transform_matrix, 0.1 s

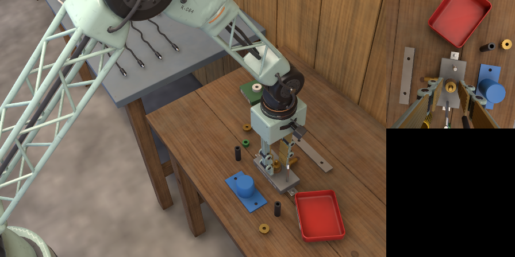R 790 -51 59, 0 0 -100, -100 -1 0, 41. Camera 313 -652 1140, 24 60 -76, 86 -50 -12
matrix: 0.015 -1.000 -0.001 0.790 -1.000 -0.015 0.002 -0.051 -0.002 0.001 -1.000 0.059; gripper: 0.041

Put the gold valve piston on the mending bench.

matrix: 0.015 -1.000 0.000 0.791 -1.000 -0.015 0.001 -0.051 -0.001 0.000 -1.000 0.059; gripper: 0.019
